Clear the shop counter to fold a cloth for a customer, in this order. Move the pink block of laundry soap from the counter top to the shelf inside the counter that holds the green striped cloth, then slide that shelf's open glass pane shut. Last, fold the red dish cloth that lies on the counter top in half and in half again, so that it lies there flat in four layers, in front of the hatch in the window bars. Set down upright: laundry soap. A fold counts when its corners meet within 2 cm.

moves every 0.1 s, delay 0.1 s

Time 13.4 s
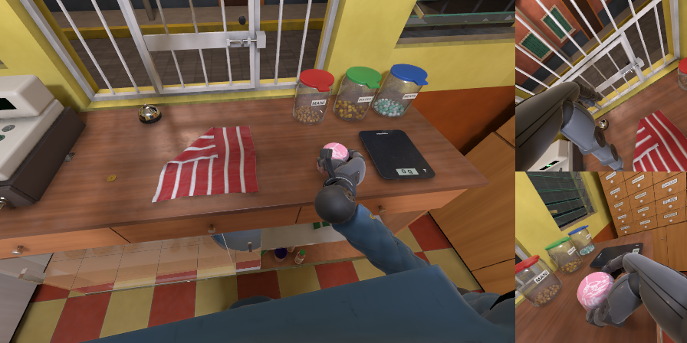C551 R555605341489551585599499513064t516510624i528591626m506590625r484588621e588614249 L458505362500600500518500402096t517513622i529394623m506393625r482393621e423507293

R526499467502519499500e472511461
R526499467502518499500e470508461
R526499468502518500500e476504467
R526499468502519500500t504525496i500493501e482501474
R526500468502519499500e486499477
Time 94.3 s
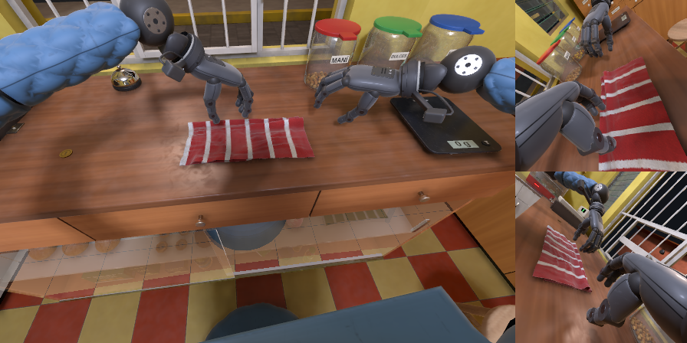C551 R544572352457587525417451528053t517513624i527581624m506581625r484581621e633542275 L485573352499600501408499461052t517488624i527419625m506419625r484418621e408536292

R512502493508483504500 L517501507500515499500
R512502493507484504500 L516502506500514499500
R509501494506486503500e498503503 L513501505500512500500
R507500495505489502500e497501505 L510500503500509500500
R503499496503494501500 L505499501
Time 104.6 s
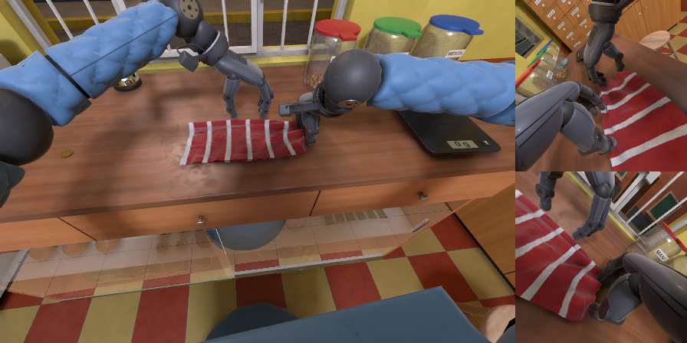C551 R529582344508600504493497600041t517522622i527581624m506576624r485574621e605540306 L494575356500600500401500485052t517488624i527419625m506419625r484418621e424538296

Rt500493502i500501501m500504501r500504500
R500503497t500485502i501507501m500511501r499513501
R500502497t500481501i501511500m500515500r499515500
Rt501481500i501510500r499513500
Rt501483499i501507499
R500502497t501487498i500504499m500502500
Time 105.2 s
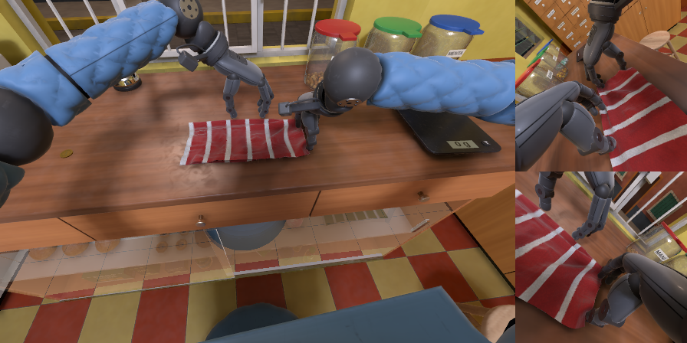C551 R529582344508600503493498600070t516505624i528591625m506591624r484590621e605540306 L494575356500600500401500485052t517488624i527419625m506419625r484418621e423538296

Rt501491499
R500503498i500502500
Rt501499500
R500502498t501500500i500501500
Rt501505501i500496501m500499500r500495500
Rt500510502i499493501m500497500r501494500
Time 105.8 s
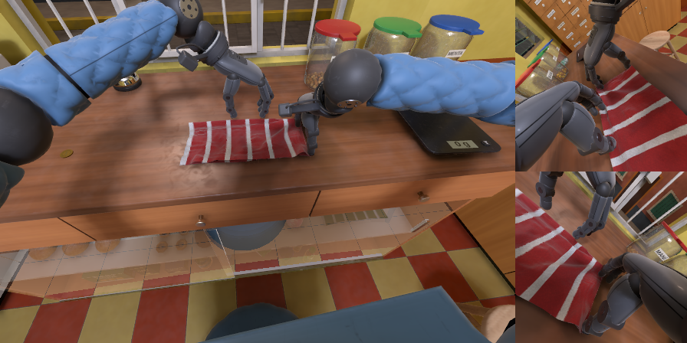C551 R529583344508600503493497600080t517496623i528593624m506592624r483592621e605540306 L494574356500600500401500485052t517488624i527419625m506419625r484418621e423538296

Rt500511502
hold
Ri500496500
Rt501506500
Rt501505500
R500503500t501500500i500502500m500504500r500504500
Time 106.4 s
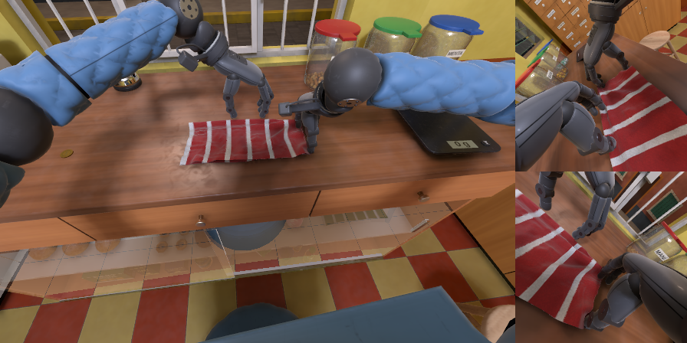C551 R529582344508600503493498600069t516503624i527588625m506589624r484586621e605540306 L494574356500600500401500485052t517488624i527419625m506419625r484418621e423538296

R500503501t501493500i501509500m500509500r499511500
R500503501t501489499i501513500m500512500r499513499
R500503501t501489499i501512500m500509500r499511499
R500503501t501491498i501508499r499507500
R500502500t501492498i501505499r500503500
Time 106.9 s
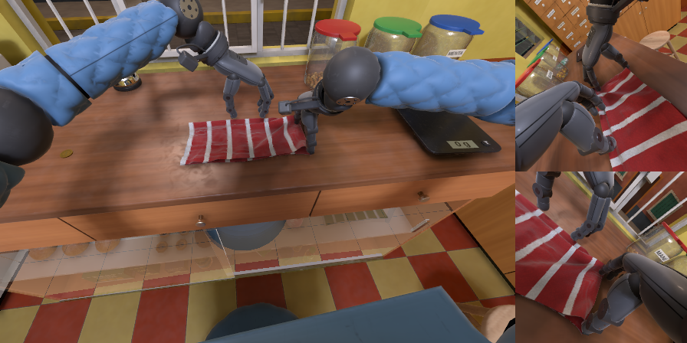C551 R529582346508600503493497600092t516494624i529602625m506602625r483601621e605540306 L494575356500600500401500485052t517488624i527419625m506419625r484418621e423538296

R500502500t501493498r500501500
R500502500
R500502500t501497499
hold
Rt501500499
Rt501501500
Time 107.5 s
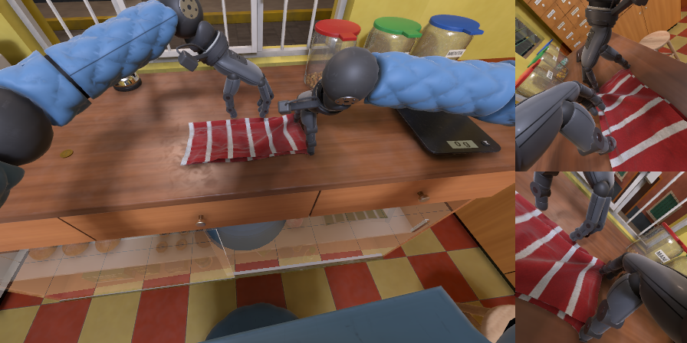C551 R529583346508600504493497600097t517488622i529602625m506602625r482602621e605540306 L494574356500600500401500485052t517488624i527419625m506419625r484418621e423538296

Ri500502499
Rt500503501
R500498499500500500500t500505501i500501499
R500495499t500506501
R500491498499500499500t500506501
R502483499t499501501i500503499
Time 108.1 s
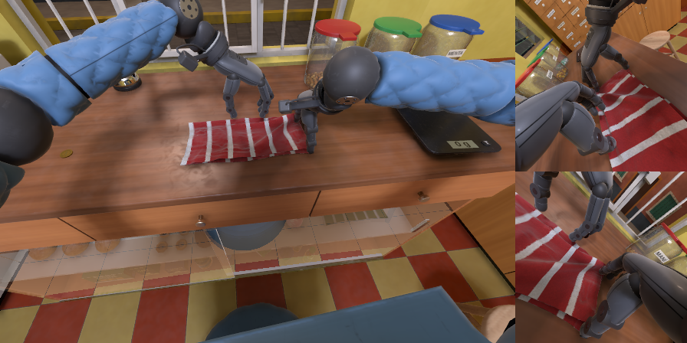C551 R529582346508600504493497600091t518494623i528600625m506602625r482602621e604540306 L494575356500600500401500485052t517488624i527419625m506419625r484418621e423538296

R504477499t499498501i500502499
R506476500t499497500
R506478500t500498500
R504487500
R501495499
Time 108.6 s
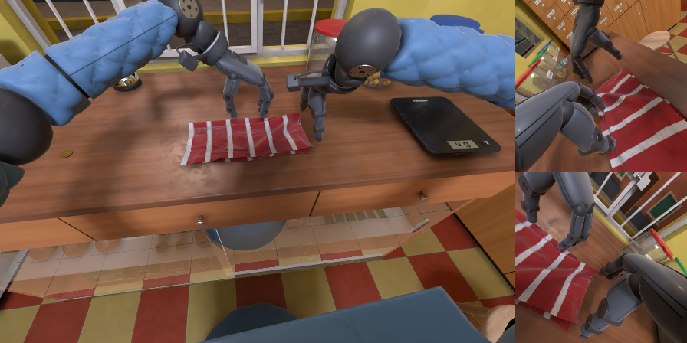C551 R532571347509600503493497600092t517492623i528597626m506602625r482602621e606535305 L494574356500600500401500485052t517488624i527419625m506419625r484418621e423538296

hold
hold
R501498500501496501500t500504500i500502499m500497500r500496500
R504497501503492502500t500509500i500496499m500491500r501491500
R507497501505488503500t500512500i499494498m500488500r501488500
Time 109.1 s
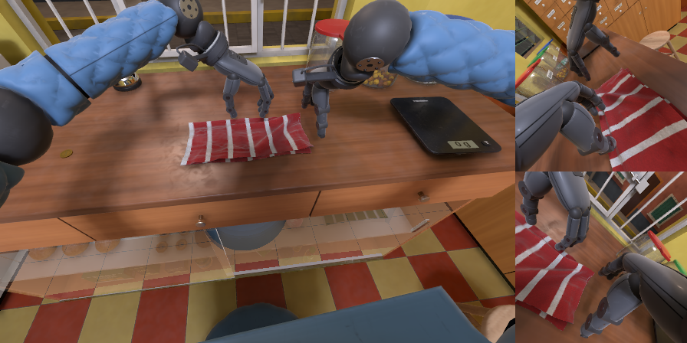C551 R533571347507600505487496599085t517496624i528596626m506598625r483598621e609536303 L494574356500600500401500485052t517488624i527419625m506419625r484418621e423538296

R507497502506485504500t500511500m500488500r501488500
R507497503506485504500t500512500i499494499m500488500r501488500
R507497503506485504500t500505500m500495500r500495500
R508497502505484504500t500505500i499494500m500495500r500495500
R508497502505484504500t500503500i500495500m500497500
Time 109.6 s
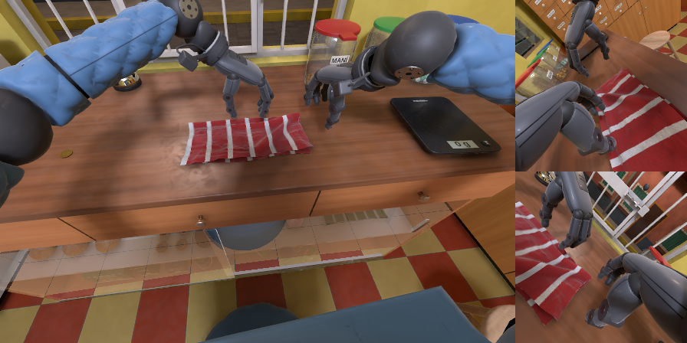C551 R536570349497599516460484590059t517510624i527586625m506584625r484584621e621539292 L494574356500600500401500485052t517488624i527419625m506419625r484418621e423538296

R508497503506485504500i500495500
R508498503506485504500t500502500i500498500
R508498503506484504500t500508500i500495500m500497500
R508497503506484504500t500502500i500499500m500499500
R507497503506485504500t500499500
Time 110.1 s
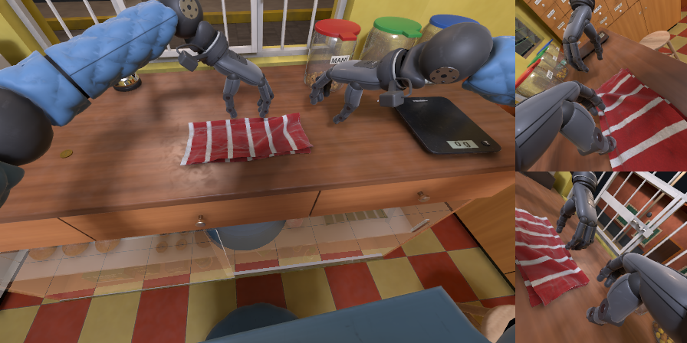C551 R541569352484596524438471572048t517516624i527580625m506580625r484581621e629540281 L494574356500600500401500485052t517488624i527419625m506419625r484418621e423538296

R507498503506485504500m500501500
R507500503506484504500
R507501503506484504500
R507502503506485504500
R506503503506485503500
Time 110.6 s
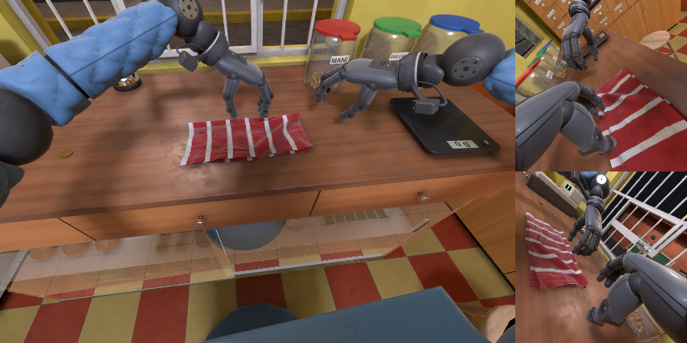C551 R544570354469591528423459548052t517513624i527581625m506581625r484581621e632541276 L494574356500600500401500485052t517488624i527419625m506419625r484418621e423538296

R506503503506484503500
R505503503506484504500e497506505
R505503503506484504500
R505502503506484504500
R505503502506484504500
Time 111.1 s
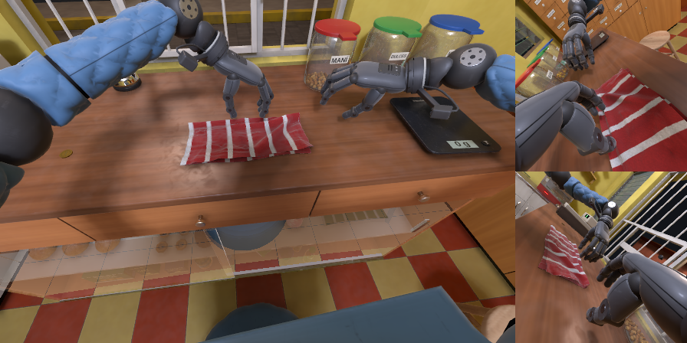C551 R547572357454585526416449519052t517513624i527581625m506581625r484581621e631545278 L494574356500600500401500485052t517488624i527419625m506419625r484418621e423538296

R505503503506485503500
R505502503506487503500
R503501501504490503500
R501500500502495501500
R500499499501498500500
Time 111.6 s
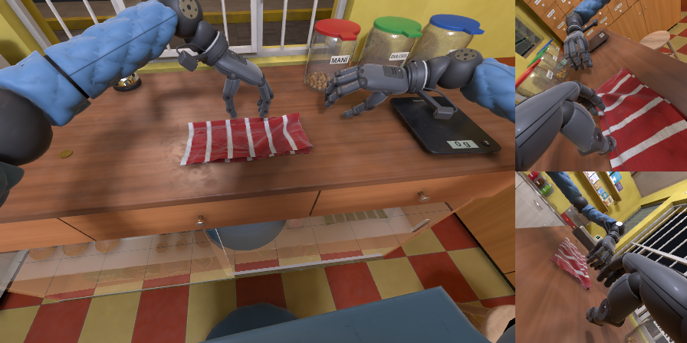C551 R550573358445580522417444497052t517513624i527581625m506581625r484581621e627549282 L494574356500600500401500485052t517488624i527419625m506419625r484418621e423538296

hold
hold
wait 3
R498498499
hold
hold
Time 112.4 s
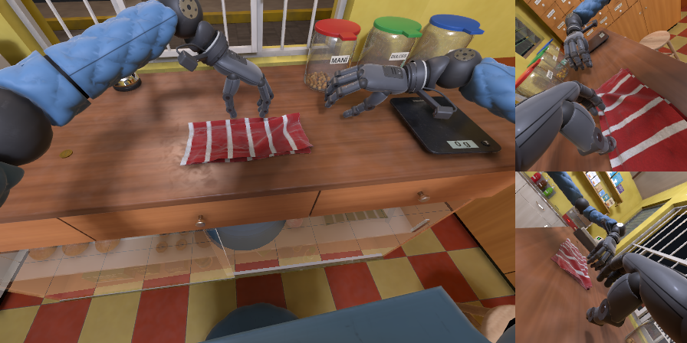C551 R549573358445580522417444497052t517513624i527581625m506581625r484581621e627550282 L494574356500600500401500485052t517488624i527419625m506419625r484418621e423538296

hold
R491497492499500496500
R480494485497500492500 L498499499
R470492480496499488500 L498499500500499500500
R463492477495499486500e491486515 L498499500
R458493477495499485500 L498498500500498500500
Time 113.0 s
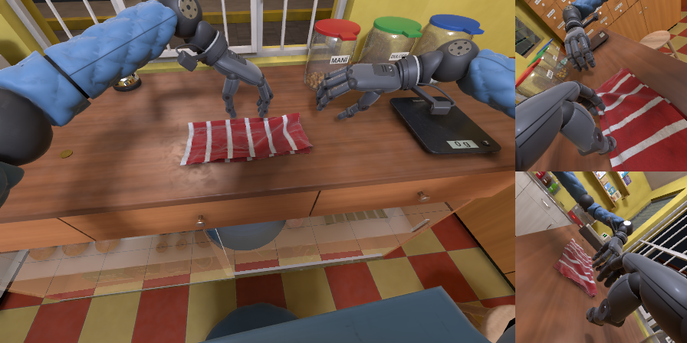C551 R540572352456588517410456498052t517513624i527581625m506581625r484581621e626545286 L493575356500600500401500484052t517488624i527419625m506419625r484418621e423538296

R456495477494499485500 L497498500
R455497479494499486500 L498499501
R455499482495499487500 L498499501501499500500
R455501484495499488500e464486532 L498498500501498500500
R454502486496500489500e460485531 L497498500500498500500
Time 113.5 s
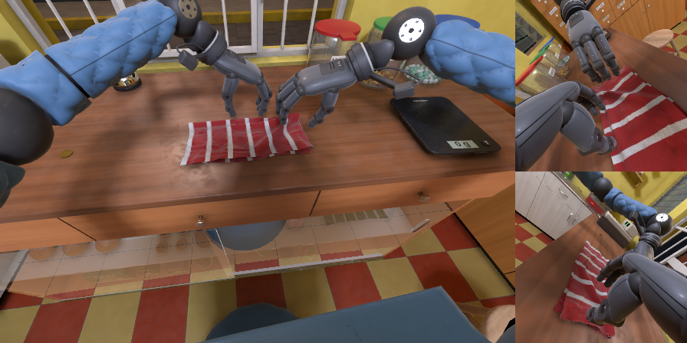C551 R517571341481598507402481500052t517513624i527581625m506581625r484581621e612538301 L493575357500600500402500481052t517488624i527419625m506419625r484418621e423538296

R456503488496500489500e458487528
R458504489496499490500e457490525 L499499500500499500500
R465504491497499493500
R473504494498500495500
R486501497 L499498499
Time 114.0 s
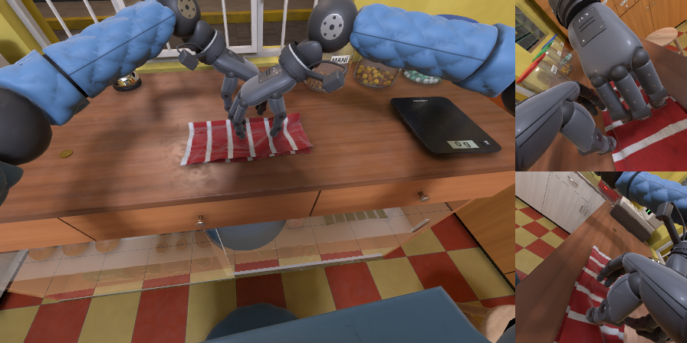C551 R497574336499600500400499500052t517513624i527581625m506581625r484581621e592533312 L493575358500600500402500479052t517488624i527419625m506419625r484418621e423538296

hold
hold
hold
hold
hold
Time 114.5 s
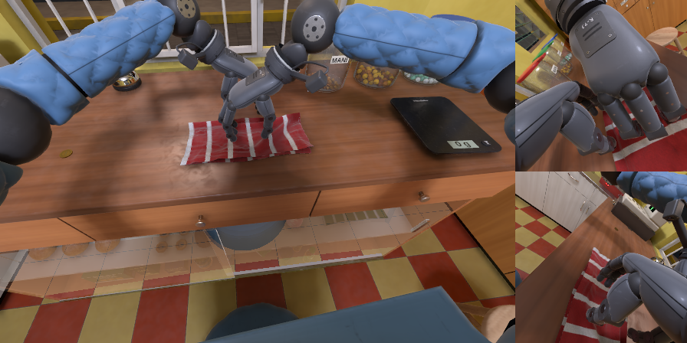C551 R495574336500600500400500500052t517513624i527581625m506581625r484581621e591533313 L492574358500600500402500479052t517488624i527419625m506419625r484418621e423538296

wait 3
R500504499 L500504498
R500515499 L500515496500500499500
R500521499 L500521496
R500520499 L500519497
R500513498 L500513498
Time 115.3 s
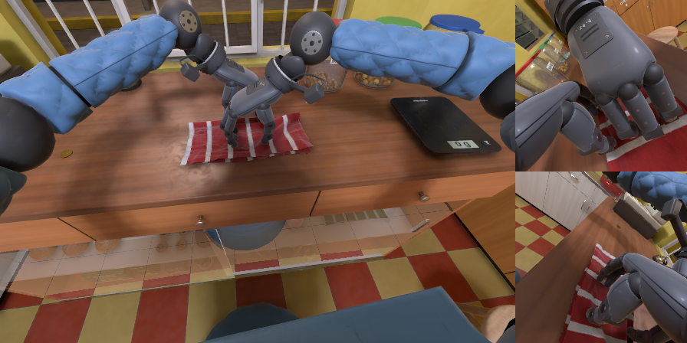C551 R495581336500600500400500500052t517513624i527581625m506581625r484581621e591537313 L493581357500600500402500479052t517488624i527419625m506419625r484418621e422543295

R500508498 L499509498
L499506499m500498500
R500507499m500501500
R501506499 L499505499
L499505499500500500500
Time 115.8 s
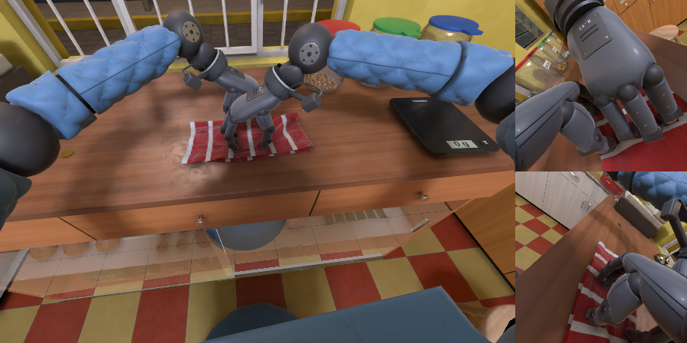C551 R495582337499600500400499500052t517512624i527581625m506580624r484581621e591538314 L493583358501600500402501479052t517488623i527419625m506420624r484418621e422543296

R501505499
Lm500498501
Rm500502501
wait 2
Rt500505500i500495500m500496500r500495500 Lt500495500i500505500m500504500r500505499
Rm500495500 Lm500505500
Rr500495500 L499504499r500505500
R500504499t500505500i500495500m500495500r500495500 Lt500495500i500505500m500505500r500505500
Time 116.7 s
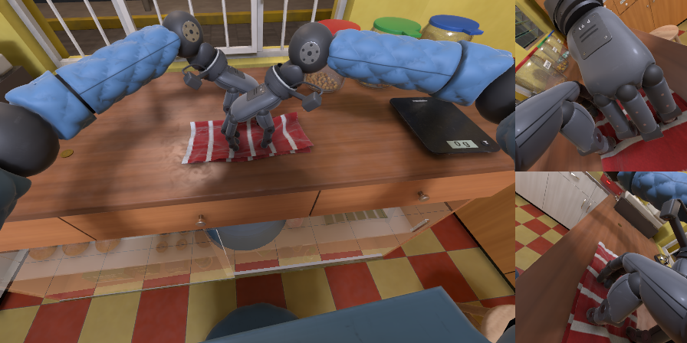C551 R495582337499600500400499500048t517513624i526578625m506577624r485577621e591538314 L493582358501600500402501479048t517487623i526422625m506423624r485423621e422543296

Ri500495500m500495500r500495500 Lt500495500i500505500m500505500r500505500
Rt500505500i500495500m500495500r500495500 Li500505500m500505500r500505500
Rt500505500i500495500m500495500r500495500 Lt500495500i500505500m500505500r500505500
Rt500505500i500495500m500495500r500495500 Lt500495500i500505500m500505500r500505500
Rt500506500i500495500m500495500r500495500 Lt500495500i500505500m500505500r500505500
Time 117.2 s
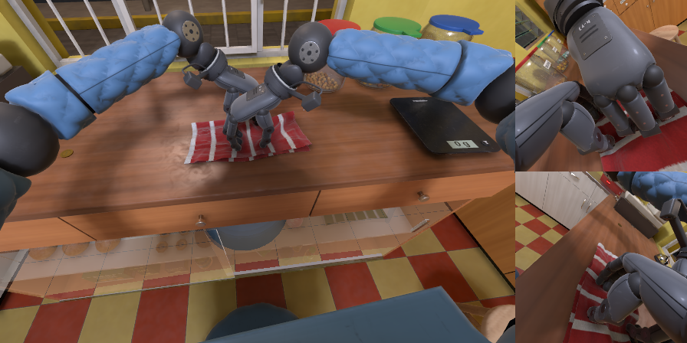C551 R495582336499600500400499500039t516516624i526572625m506570624r485569621e591537314 L493582358501600500402501479038t516484624i526428625m506431624r485431621e422543296

Ri500495500m500495500r500495500 L499505499t501494500i500505500m500505500r500505500
R501505498t501506500i500495500m500495500r500495500 Li499505500m500505500r500505500
Rt501507500i499495500m500495500r500495500 Lt501494500i499506500m500505500r500505500
Rt501507500i499495500m500495500r500495500 Lt500494500i499506500m500505500r500505500
Rt501507500i499494500m500495500r500495500 Lt500493500i499506500m500505500r500505500
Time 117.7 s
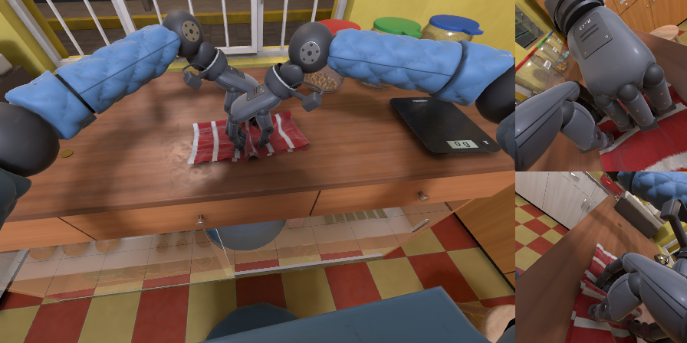C551 R495582336499600500400499500028t516520624i525565625m506562625r486561621e591537314 L493582358501600500402501479027t517480624i525435625m506438624r486438621e422543296

R500505499t501508500i499494500m500495500r500495500 Lt500493500i499506500m500505500r500505500
R500504499t501508500i499494500m500495500r500495500 Lt500493500i499506500m500505500r500505500
Rt501508500i499494500m500495500r500495500 L499505499t500492500i499507500m500505500r500505500
Rt500509500i499494500m500495500r500495500 Lt500492499i499507499m500505500r500505500
Rt500509499i499493499m500495500r500494500 Lt500492499i499507499m500505500r500505500
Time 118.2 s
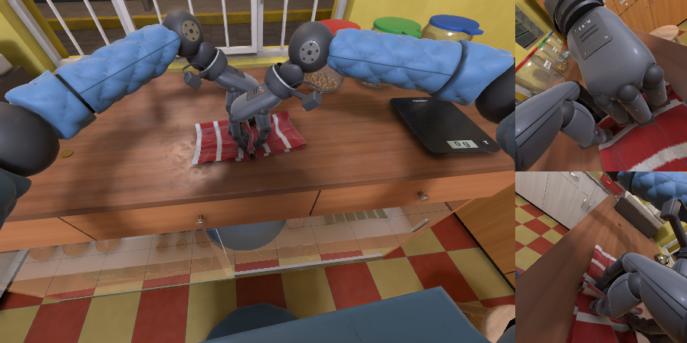C551 R495582336500600500400500500012t516528625i524557625m506555625r487554621e591537314 L493582358501600500402501479011t516472624i524444625m506446625r487446621e422543296

Rt500509499i499493499m500494500r501494500 L499504498t500493500i499507500m500505500r500505500
Rt501509499i499494499m500494500 Lt500494500m500505500r500505500
Rt501503499i500495499 L499504499t500494500i500505499m500504500
Rt502516495i499492497m500496498 L499505499t501491498i500505499m500503499
Rt504529489i499486494m500492496 Lt503478492i499513495m500506496
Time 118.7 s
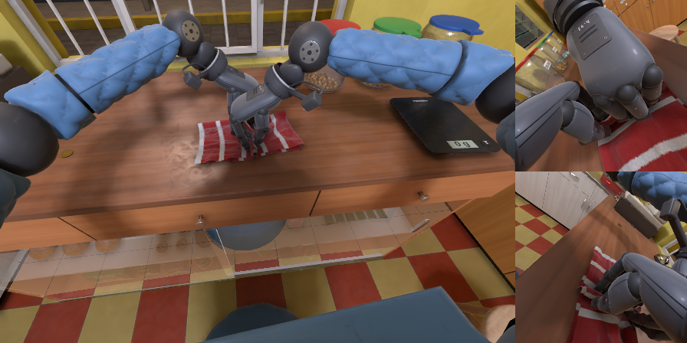C551 R495582336499600500400499500001t516532624i524550624m506549625r487548621e591537314 L493582358501600500402501479001t516467624i524449625m506451625r487452621e422543296

Rt505538483i498481491m500490494 Lt504466485i498520491m500510494
R501505498 Lt505464483i498521490m500511494
hold
Rt506537483m500489494
Ri498481491 L499505499
hold
Ri498480490
R501498499t506538482m500488494 L499498499
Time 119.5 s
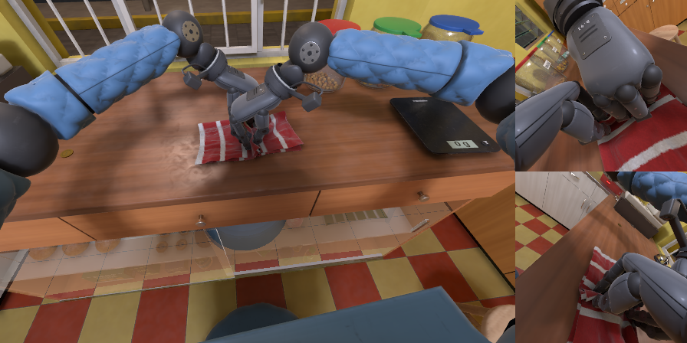C551 R495582336499600500400499500000t515534624i524549624m506550625r487548622e591538314 L493582358501600500402501479000t517466624i524450625m506452624r487452621e422543296

R501485499 L499485499
R501472499500500499500 L500472500500500499500
R500464497501500498500 L501464498501500498500
R500464498500500496500 L501464498501500496500
R501465500500501494500e490477501 L500464500501500495500
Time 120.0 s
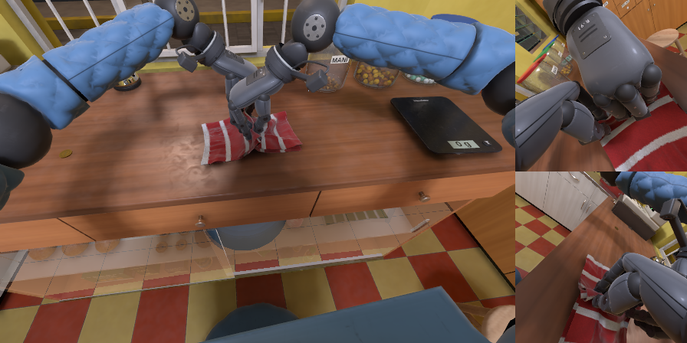C551 R495571336502600501400502500000t515534624i524549624m506550625r487549622e589531313 L493571357502600500402502479000t517466624i524450625m506452624r487452621e422537296

R502465500501501493500e487474501 L502465501501500493500
R503464500501500490500e483474501 L503464501501501491500
R504465501501500487500e476471501 L503465501501501487500
R504466502502500484500 L503466502502500484500
R499473502502500483500 L498474502502499484500
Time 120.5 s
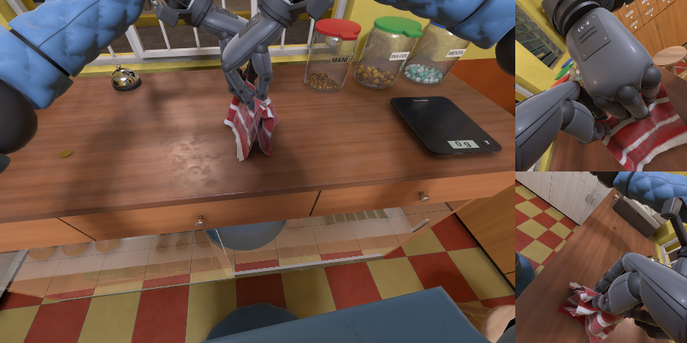C551 R498552338520598502402520501000t515534624i524549624m506550625r487549622e580515313 L495552359520598502404520480000t517465624i524449625m506452624r487452621e421534295

R490486503502500484500 L490486503502500485500
R480499504502500489500 L480498504501500488500i498522489
R473509503501500494500 L473509503500500493500e483514496
R470514502500500497500 L469513502500500497500
R469514503 L468513503
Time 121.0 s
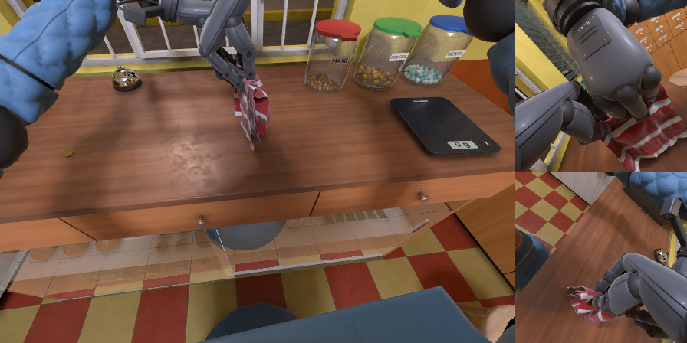C551 R490549340540591504408540501000t515534624i524549624m506550625r487549622e561511314 L487549361540592504411540480000t517465624i524449625m506452624r487452621e412541293

R468513503 L468512503
R468514502501499501500e467508499 L468513503500499501500
R469515502501499502500e470508498 L469514502
R470517502500500503500e470510498 L469515502500500502500
R470519502500500504500 L470518501500500504500
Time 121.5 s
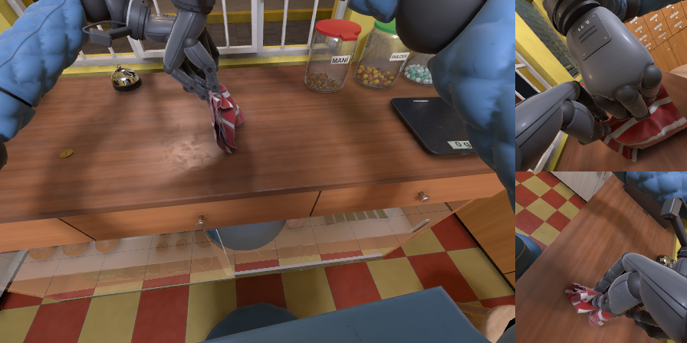C551 R473556342540592504408540500000t515534624i524549624m506550625r487549622e544514314 L470557363540592504411540479000t517465624i524449625m506452624r487452621e406545290

R472519501500500504500 L472517501500500505500
R473520500500500505500 L473519500499500505500
R474521500500500506500 L474519499499500505500
R475521499500500506500 L475520499499500505500
R476520498500500505500 L477518498500500505500e496499498
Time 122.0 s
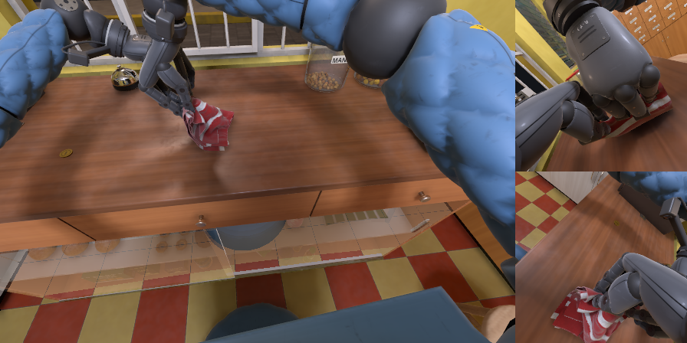C551 R457567343532595503405533500000t515534624i524549624m506550625r487549622e533522312 L455567364532595503408532479000t517465624i524449625m506452624r487452621e402547288

R478519498500500505500 L478516498500500505500
R480518497500500505500 L480514498500500505500
R482516497500500505500 L482515497499500504500
R484514498500500504500 L484513497499500504500
R489510498500500503500 L489508497
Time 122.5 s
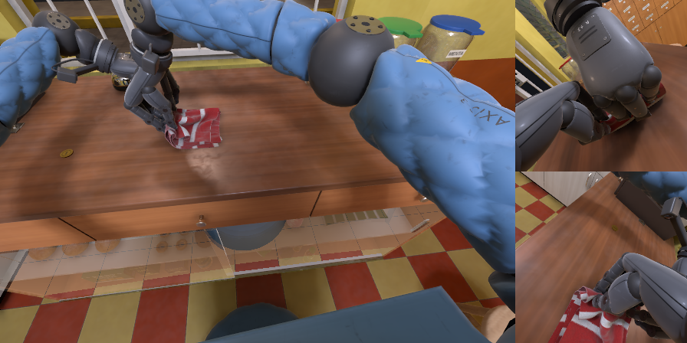C551 R446577342525597503403525499000t515534624i524549624m506550625r487549622e525529310 L443577364525597502405525479000t517465624i524449625m506452624r487452621e398548286

hold
L501499499
hold
R501500498
hold
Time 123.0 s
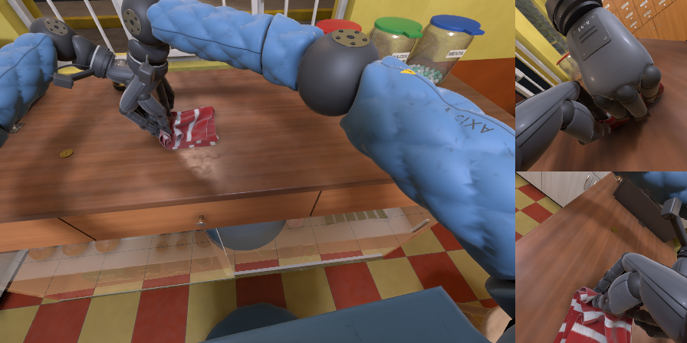C551 R443579342523597503403523499000t515534624i524549624m506550625r487549622e524530309 L440579364523597502405523479000t517465624i524449625m506452624r487452621e398548286

hold
hold
R506487499 L505487498
R510475499 L509475498500500501500
R513469498500500501500 L513469498
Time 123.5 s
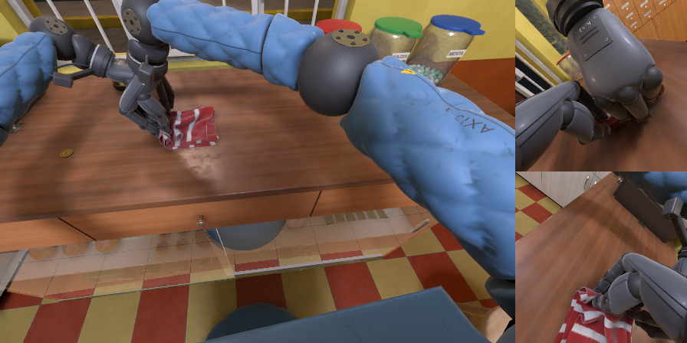C551 R444576342523597503403523499000t515534624i524549624m506550625r487549622e526528310 L442576363523597502405523479000t517465624i524449625m506452624r487452621e399546286

R514469498e511484502 L514469498
R515468499500500501500e512483502 L514469499500500501500
R515468499e512485501 L515468499
R517469499499501502500e513488503 L517468498500500502500
R519469498e517487502 L519469498500500502500
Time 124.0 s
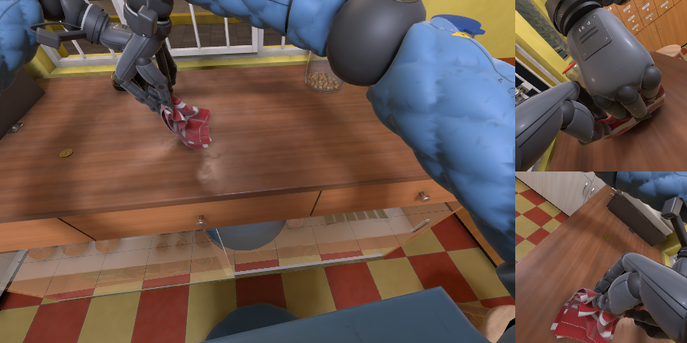C551 R451559342522598503402522499000t515534624i524549624m506550625r487549622e534518311 L449559363522598502405521479000t517465624i524449625m506452624r487452621e403537289

R522469498500500502500 L521469498500500502500
R523471498500500502500 L523472498500500502500
R526473499500500502500 L525473499500500502500
R529476499499500502500 L528475499500500502500
R532480499 L532480499
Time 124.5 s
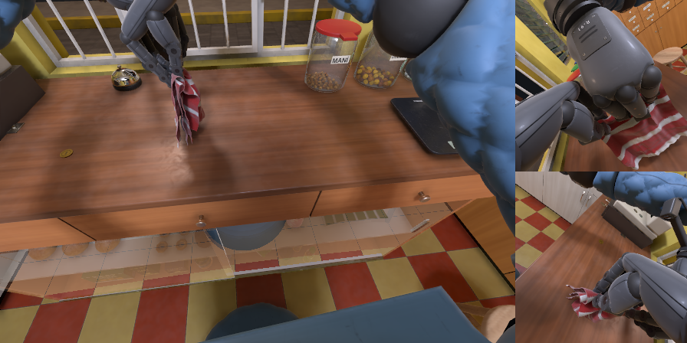C551 R463544342518598502402518499000t515534624i524549624m506550625r487549622e547513313 L460544363518598502404518479000t517465624i524449625m506452624r487452621e412527292

R534484499 L534485499
R535490500e530497502 L535490499e524489504
R536495500500500499500e530497501 L536494500501500500500
R536499500 L535498500502500499500
R534501500500500498500 L534501500
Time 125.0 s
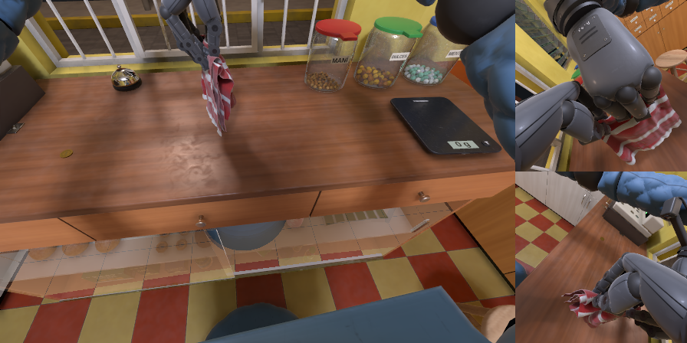C551 R481539343517598502402517499000t515534624i524549624m506550625r487549622e564511314 L479539364517599502404517479000t517465624i524449625m506452624r487452621e424523294

R532503501 L531503500501500498500
R530503501500500498500 L529504500502500498500
R527503501500500498500 L527504500502500499500
R523503500 L523503499502500499500
R514502499500500499500 L513501499
